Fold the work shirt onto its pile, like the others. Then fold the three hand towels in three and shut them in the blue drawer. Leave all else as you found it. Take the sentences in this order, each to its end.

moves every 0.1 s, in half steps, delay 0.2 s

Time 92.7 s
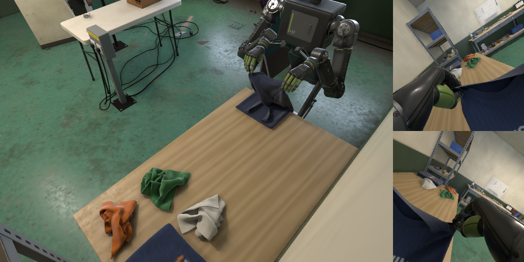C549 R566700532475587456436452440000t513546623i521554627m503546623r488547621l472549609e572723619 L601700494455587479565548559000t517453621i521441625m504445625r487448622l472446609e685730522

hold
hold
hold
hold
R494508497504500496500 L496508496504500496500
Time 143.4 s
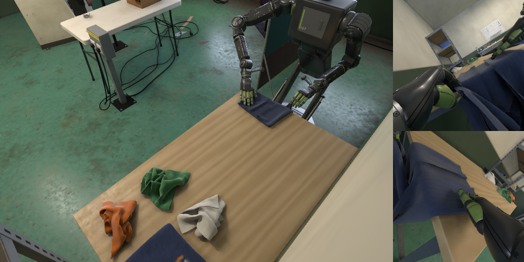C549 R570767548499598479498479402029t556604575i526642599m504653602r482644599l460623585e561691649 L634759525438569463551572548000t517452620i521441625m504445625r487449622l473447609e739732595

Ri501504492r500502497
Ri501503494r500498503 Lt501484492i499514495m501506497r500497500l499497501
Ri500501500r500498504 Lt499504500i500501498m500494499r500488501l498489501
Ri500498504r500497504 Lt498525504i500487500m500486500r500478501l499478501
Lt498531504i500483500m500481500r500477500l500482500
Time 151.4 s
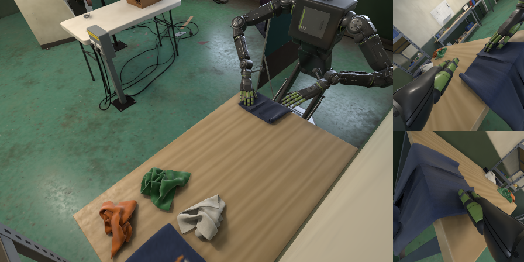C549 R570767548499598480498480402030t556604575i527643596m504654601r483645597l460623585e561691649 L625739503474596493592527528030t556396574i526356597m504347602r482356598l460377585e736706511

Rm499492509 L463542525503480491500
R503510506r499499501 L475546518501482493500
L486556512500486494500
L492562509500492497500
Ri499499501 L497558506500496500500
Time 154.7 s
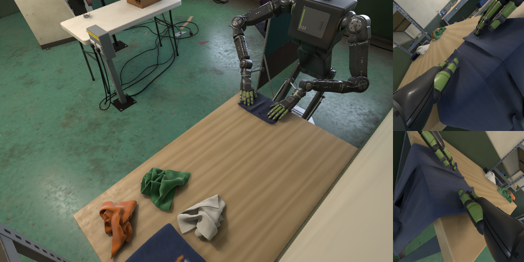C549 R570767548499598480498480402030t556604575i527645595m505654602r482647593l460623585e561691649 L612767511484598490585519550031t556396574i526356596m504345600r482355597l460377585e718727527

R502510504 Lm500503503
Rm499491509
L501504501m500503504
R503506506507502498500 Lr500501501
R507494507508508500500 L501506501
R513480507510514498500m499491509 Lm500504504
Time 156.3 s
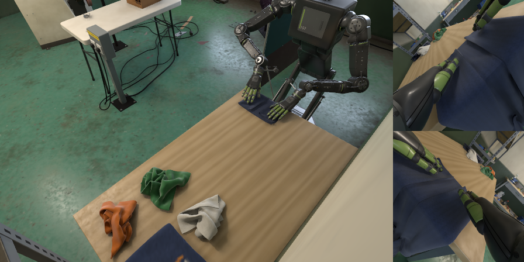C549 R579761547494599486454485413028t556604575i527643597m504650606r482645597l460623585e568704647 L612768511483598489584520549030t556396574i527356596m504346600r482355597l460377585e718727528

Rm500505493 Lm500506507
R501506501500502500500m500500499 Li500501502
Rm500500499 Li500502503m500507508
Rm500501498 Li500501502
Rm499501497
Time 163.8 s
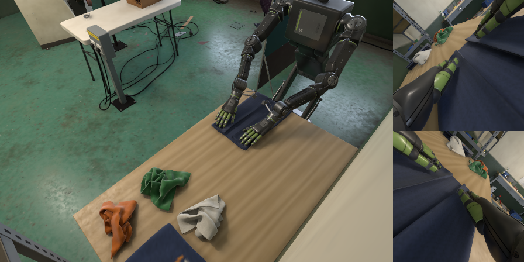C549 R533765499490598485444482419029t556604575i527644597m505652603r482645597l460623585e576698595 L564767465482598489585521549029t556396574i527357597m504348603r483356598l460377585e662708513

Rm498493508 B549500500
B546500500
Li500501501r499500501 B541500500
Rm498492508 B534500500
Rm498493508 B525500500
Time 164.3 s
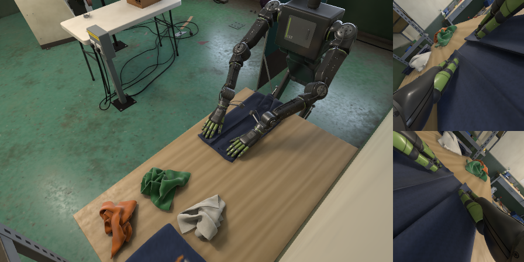C549 R514766481490598485444482419031t556604575i527644596m505655601r482645597l460623585e557698578 L544768447482598489585521549031t556396574i526356596m504346601r483355596l460377585e643709496

Rm498492508 B515500500
Rm498490509 Lm499508508r500501502
Li501501502
Rm498490510r501500501
Rm499490510
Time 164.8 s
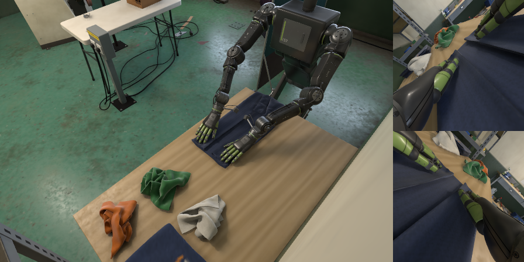C549 R507766474490598485445482419030t556604575i527644596m504654600r482645597l460623585e548698570 L538768441482598489585521549030t556396574i526356596m504346601r482354597l460377585e636709488

Li500501500m499508508
Rr500499501 Li500500499r500501500
Rm500490511 Li500500499m500508508
Li500501501r500500499
Li500501501r501501500
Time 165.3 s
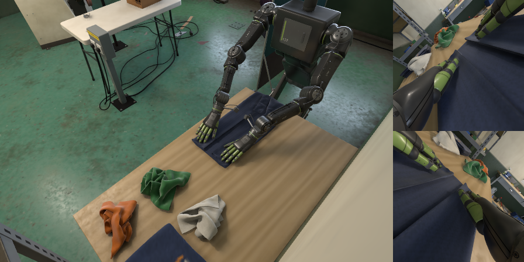C549 R507766475490598485444482419030t556604575i527644596m504654601r483645597l460623585e549698570 L538767441482598489585521549030t556396574i527356596m504347602r482356599l460377585e635708488

Li500500501r501501499
R500498500500500500500 L500500500500500500500m500507508r501501498
hold
R503502506 Li500500499r500498494
Rm500494506 Li500501500m500505505r500498498
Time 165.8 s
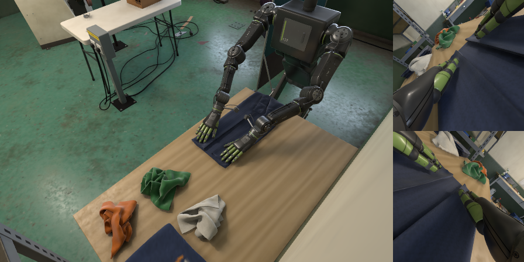C549 R507765474489598483445480419028t556604575i527644596m503650605r483645598l460623585e549698570 L537767441481597488584523549029t556396574i527356597m504349604r483357600l460377585e635709488

Rm501495505 L504502504i500500499m500504504r500500502
Rm501495505 Lr500501503
Rm501495504 Lm500503503r500500501
R503502506m501496504
Rm501496504e499502499 L503500503m500503503e496502499
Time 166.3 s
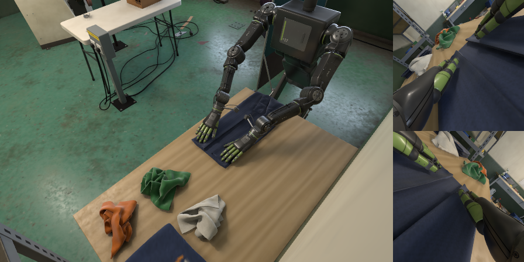C549 R507765474489598483445480419029t556604575i527644596m504651605r483645598l460623585e548698571 L537767441481597488584522549029t556396574i527357596m504348604r483356598l460377585e636709488

R503500506m501496504e492510503 Li500500501e500510494
Rm501497503e487516507 Lm500502502e503518494
R503498506e487518507 Le504522493
Re485520508 Lm501502502e504526490
Rm500497503e483522509 Le504528490
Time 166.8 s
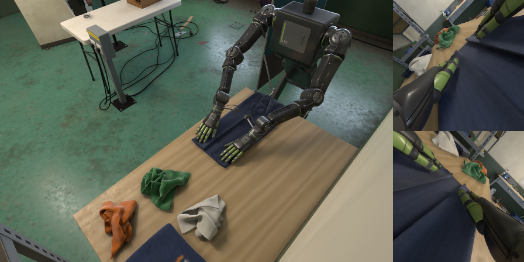C549 R507766474489598484444481419029t556604575i527644596m504652603r483645598l460623585e546700572 L537767441481598488584522549029t556396574i527356597m504348603r483355598l460377585e637712487

Re485524508 Le504530490
Rm500497503e486524506 Li500500499e502530489
Re487524505 Lm500502502e502530489
Re487524505 Le501530490
Rm500498503e489522503 Le498526490
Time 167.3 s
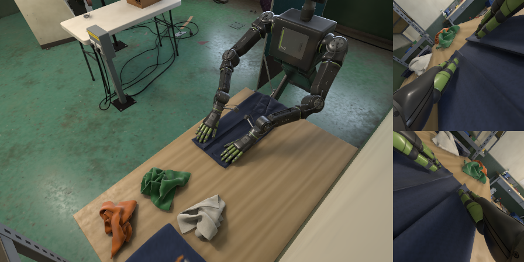C549 R507766474489598484444481419029t556604575i527644596m505652603r483645598l460623585e542707575 L538767441481598488584522549029t556396574i527357597m505347602r483355597l460377585e639720484

Re492518500 Li500500501e498522490
R501498501e493516499 Li500500501e498518493
Re497512497 Le496516496
L500500503
R500500503m500498502e500504497 Li500500499e496504499
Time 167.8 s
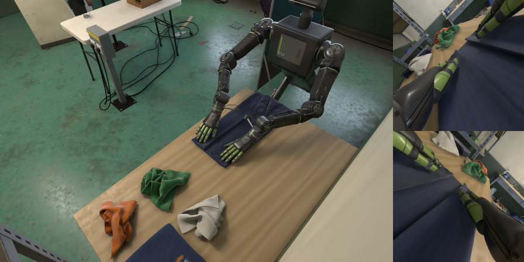C549 R507766474490598484444481419030t556604575i527644596m504653603r483645598l460623585e538712577 L538767441482598488585522549030t556396574i527356597m504347602r483355597l460377585e640728481

hold
Li500500499m501501502
Rm500498502 Li500500501m501502503
Li500500501
Rm500498501
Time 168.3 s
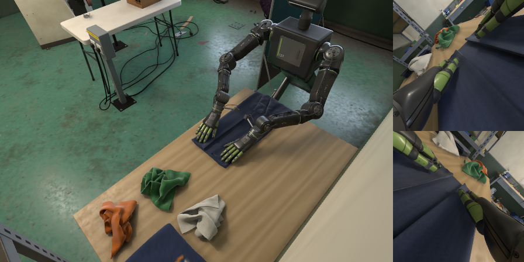C549 R507766474490598485444481419029t556604575i527644596m505653603r483645598l460623585e537714578 L538767441482598488585521549030t556396574i527356596m504346602r483355597l460377585e640730481

hold
hold
R501502501 L501502501
Lm500502502
R503504503 L501504501
R500504500m499498503 L500504500
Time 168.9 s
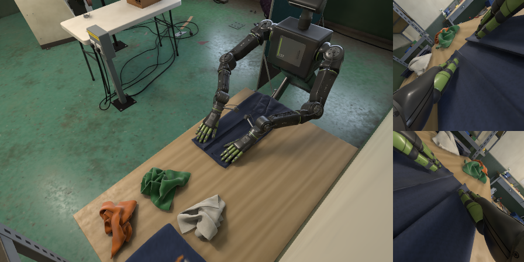C549 R507766474490598485444482419030t556604575i527644596m505653601r483645598l460623585e538714577 L538767441482598488584522549030t556396574i527356597m504347602r483355597l460377585e640730481

R493502493 L494504495
R488502489 L487504488i500500499
R484504488 L484504485i500500499
R484504488m500497504 L485504486i500500498
R484504488 L485504486i500500499m500503503
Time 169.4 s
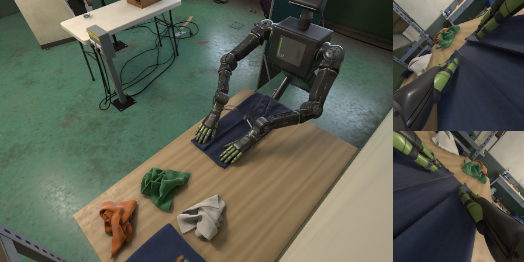C549 R506766473490598484445481419030t556604575i527644596m504654601r483645598l460623585e539714575 L536768440481597488584522549030t556396574i527357597m504346601r483355597l460377585e638728481

R485504486m500496505 L487504485i500500498
R487504488 L487506485i500500498
R488504492 L490506488i499500497
R494504497m499495506 Li500499495
R499504501 Li500497492
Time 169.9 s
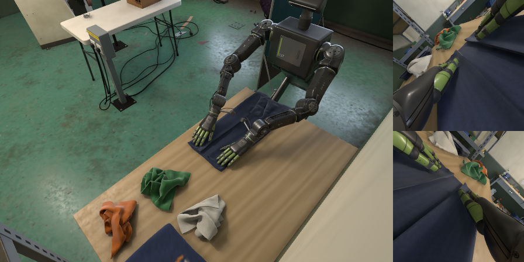C549 R502766469489598484445480419030t556604575i527644596m505655601r483645597l460623585e544712568 L532768436481597488584523548029t556396574i527358599m505347602r483355597l460377585e632724483

L501504501i500497494
Li500500501r499500500
Rm499494506 Li500501504
Rr499499500 Li500502505
Rm499494506 Li500502504m499503504
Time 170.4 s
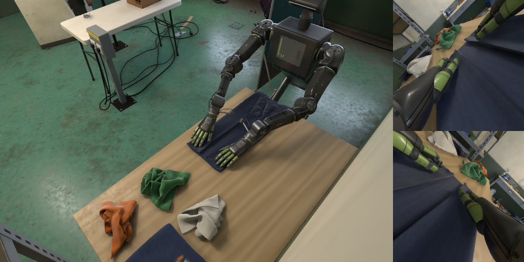C549 R500766468489598483445480419030t556604575i527644596m505654601r483645597l460623585e545711566 L531768435481597488584523548031t556396574i527355591m505346601r483355597l460377585e630723483

Li500501502
Rm499494507
Rr500500501 Lm500504504
R502494507m499493507 L504496501
R505478510500502500500m499493507 L507478504500498500500m500504504
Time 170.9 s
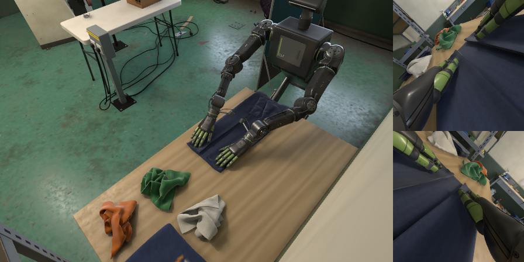C549 R500766468489598483445480419030t556604575i527644596m504654601r482645597l460623585e546711566 L531768435481597488584523548030t556396574i527356596m504346601r482355597l460377585e630723483

R507456513494504503500 L512456508499496504500
R513438521490504507500 L516436515497496509500m500501501
R521430528486504509500m501504497 L526430522495496514500m500498498
R531440537482508508500m501505495 L539438531495494517500m500497497
R544450547478510506500m501504495 L552446541495492520500
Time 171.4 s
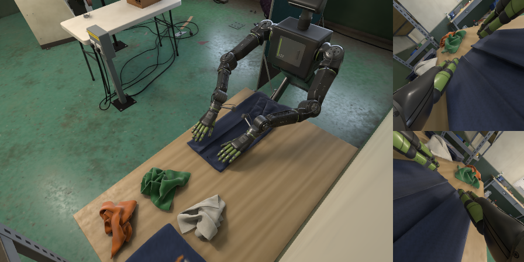C549 R502757470484596479444473422027t556604575i527644596m503648608r482645598l460623585e538711574 L533758436476596486582527550028t556396574i527357597m504350605r482355597l460377585e636725481

R554458556478508506500m500503496 L564452549495490523500
R563462565478508506500m500503496e481528573 L574458556495490523500
R569466570479510505500e488528568 L577464561496492521500
R572470573480508506500e495530561 L578468563495492520500
R569474570480508509500e502534554 L575472563494492521500
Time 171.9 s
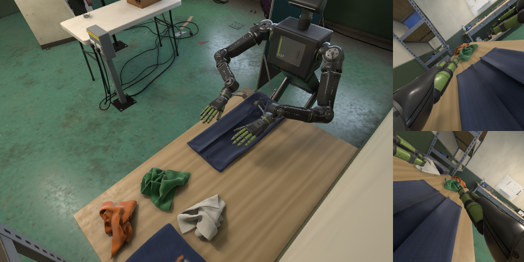C549 R515744484476589461440454434029t556604575i527644596m504652605r482645598l460623585e530717594 L549745448459589478570546555030t556396574i527357597m504347602r482355597l460377585e656737480

R567478566480506509500e506532547 L574476561492494520500
R567480563485502510500e507528542 L571478562489498517500
R564482563488500513500e508524538 L568480559488500513500
R561486560489500514500e510522534 L563486556486502512500
R554492551490500513500e509520525 L555488549488502510500
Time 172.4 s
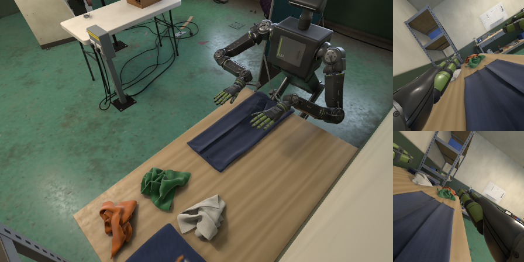C549 R533737502466578447442439447028t556604575i527644596m504651606r482644598l460623585e531725609 L568738464445578469557562554030t556396574i527357597m504347602r482355597l460377585e677748488

R542494540493500510500 L544492541492500509500
R528498526497500506500 L528496526495500506500
R513498512 L512498514
R506500503500500500500
L500500500
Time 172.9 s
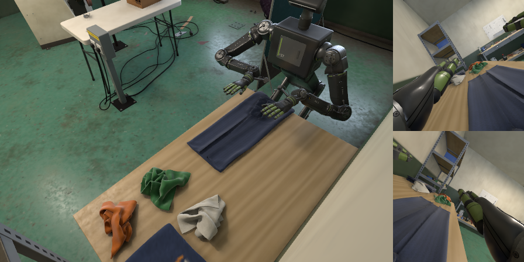C549 R544735512459570442448430452028t556604575i527644596m504651606r482644598l460623585e533730615 L580735474439570463552571548030t556396574i527357597m504347602r482355597l460377585e692751497

R500500500
B498500500
B489500500
B476500500
B463500500
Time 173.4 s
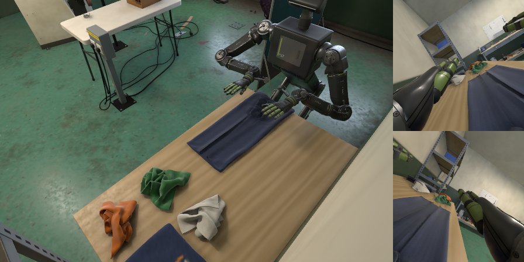C549 R545736513459571442447430452028t556604575i527644596m504651606r482644598l460623585e533730616 L580735474439570464552570548030t556396574i527357597m504347602r482355597l460377585e692751497

B452499500
B444499501
B439500501
B437500500
B437500500
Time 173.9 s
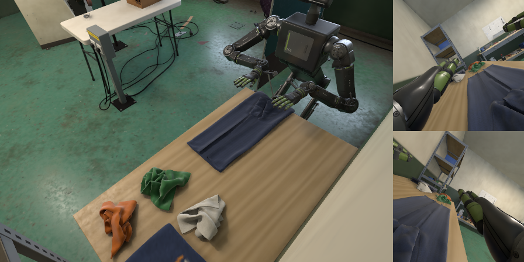C549 R562735529459571442448430452028t556604575i527644596m504651606r482644598l460623585e548730630 L598735491439570463552571548030t556396574i527357597m504347602r482355597l460377585e708751511

B441499500
B447499501
B457500501
B468500500
B481500500
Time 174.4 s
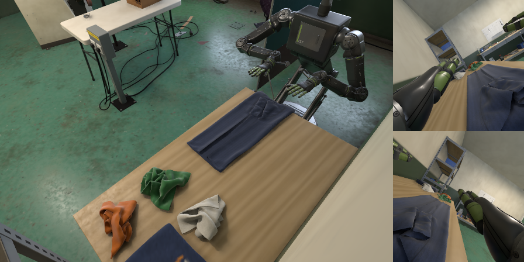C549 R586735551459570442448430452028t556604575i527644596m504651606r482644598l460623585e572730652 L621735512439570463552571548030t556396574i527357597m504347602r482355597l460377585e731751533

hold
hold
hold
hold
hold
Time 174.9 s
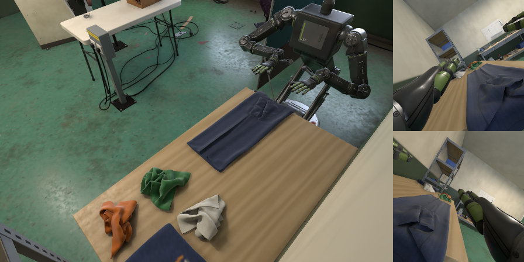C549 R590735555460571442448430451028t556604575i527644596m504651606r482644598l460623585e579730658 L626735516439570463552570548030t556396574i527357597m504347602r482355597l460377585e738751540

hold
hold
hold
hold
Lt505504502i499503503m500501501
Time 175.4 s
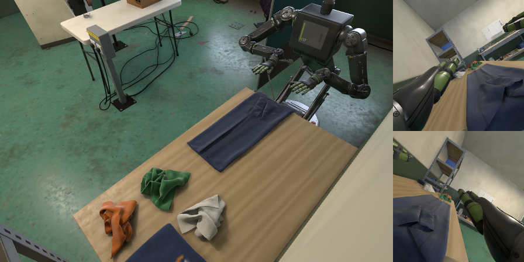C549 R590735555460571442448430451028t556604575i527644596m504651606r482644598l460623585e579730658 L626735516439570463552571548030t556396574i527357597m504347602r482355597l460377585e738751540

Lt521524515i498510511m500509508r501503504
Lt519554534i496523521m500520516r502512512l503504505
Lt493580546i495532523m500530518r504524519l507510511
Lt447591536m500533513r504531519l509513513
Lt446566518i498516508m500527508r503520511l509514512
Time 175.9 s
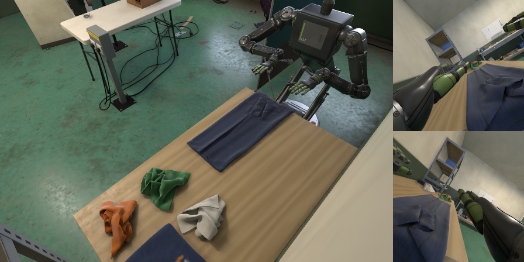C549 R590735555460571442448430451028t556604575i527644596m504651606r482644598l460623585e579730658 L626735516439570463552570548049t577430597i524372612m504361614r483362605l461379588e738751540

Lt463536502r502514505l505509507
Lt487515497r501507502l503506504
Lt491506498
Rt505497502i499497504m500502498
Rt521476515i498489512m500494505r501497503l501500500
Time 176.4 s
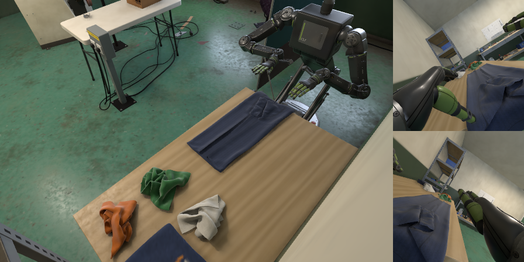C549 R590735555460571442448430451028t556604575i527644596m504651606r482644598l460623585e579730658 L626735516439570463552570548096t521511624i521394624m504393625r487392621l471396602e738751540

Rt519446533i496475521m500479514r503487512l503496505
Rt493420545i495467523m500464519r504476518l507490510
Rt448409536i496476515m500467514r504476516l510485514
Rt446434518i498485507m500479506r503475512l508489510
Rm500489501
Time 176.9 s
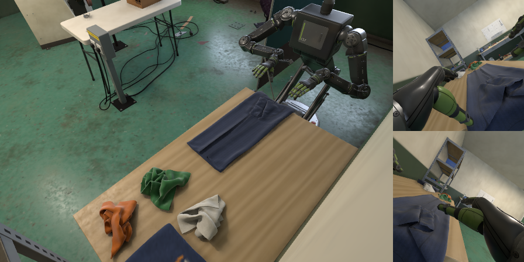C549 R590735555460571442448430451063t569541615i522616620m504623622r485627613l465616593e579730658 L626735516439570463552570548096t515512623i521394624m504393626r487393621l472396602e738751540

Rt487485497l502495504
Rt491494498
hold
Le504490484
Le509474464
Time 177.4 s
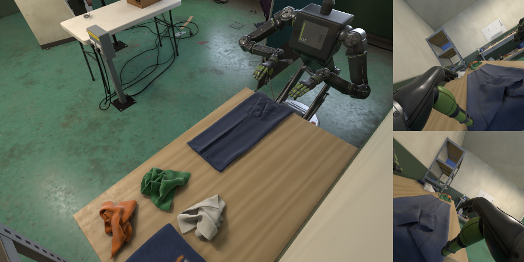C549 R590735555460571442448430451096t518488623i521606624m504607625r488607621l471604602e579730658 L626735516439570463552570548096t515512623i521394624m504393626r487393621l472396602e738751540

Le510462454
Le510458454
R507500507497500503500t500512501i500483501m500488500r500487500l501491505 L507500507499500501500t500489501i500512501m500512499r500512500l500508505e516470471
R522504518494500506500 L522504518494500506500e531490502
R536512532489500512500t500513501m500488500r500488500 L536512532489500512500t500487501i500513501m500512500r500512500
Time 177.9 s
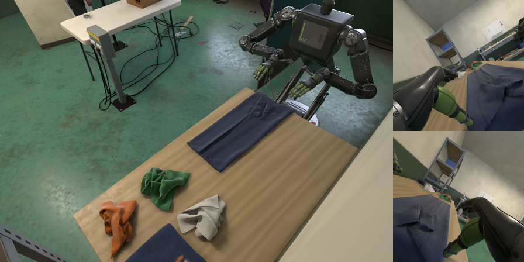C549 R590735555459570442448430452096t515488623i521605624m504606625r488607621l472604602e579730658 L626735516439570463552571548096t515512623i521394624m504394626r487393622l472396602e740745531

R549524544482500519500t500505500i500497500r500495500l500496502 L549522541485500519500t500496500i500501500m500501500r500506500l500505502
R549534544479502522500t500504500m499495500r500496500l500496501 L552530541481500523500t500485501i500507501m500505501r500505500l500505502
R541538536478502523500t500504500i500498500m500499500r500497500e529534525 L542536534478500523500t500495500i500502500m499502500e563520590
R528546523479500522500t500509500i500496500m500498500 L528546526479500522500t501483500i500509500m500506500e542520584
R516556515481500520500t500501500i500501500m500498500 L515558517481500520500t500500499i500499500m500501500e523520569
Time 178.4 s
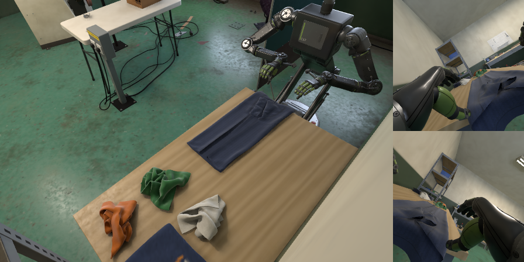C549 R601741563450555433459417462072t515503624i521589625m504591625r488591621l473592608e584738664 L637740524430555455540583538070t515493625i521410626m505407625r488409622l472407608e754746543

R510566510482500519500i500502500 L510568510481500517500t500506499i500499499m500502500
R507572507482500519500 L507574507481500517500
R506568506485498516500 L504568507483502517500t500506500
R504554504489498512500 L502552504489502514500
R500534503493500507500 L499532501493502507500
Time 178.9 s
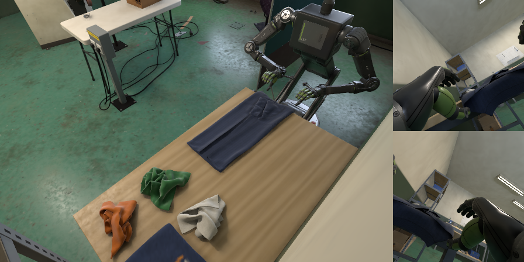C549 R604757567442532426476406478069t515505624i521589625m504589625r488590621l473591608e591745667 L641757528422533447524594522069t515495624i521411625m504411625r488410622l472409608e760750557

R500514500 L497512500497500503500
L500502500
hold
hold
hold
R497500500
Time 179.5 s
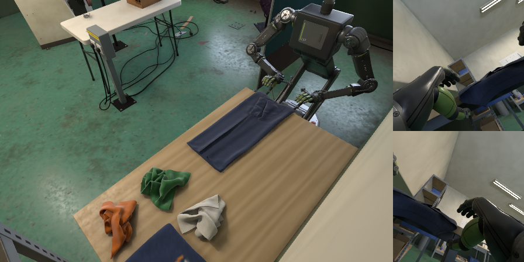C549 R605763567441526424480404482069t515505624i521589625m504589625r488590621l473591608e595748666 L641763528420526446519596518070t515496624i521411625m504411625r488410622l472409608e757752556

R496500499 L497500500
R496500499
hold
hold
R491500492e493494490 L491498492
R481500482 L481498482
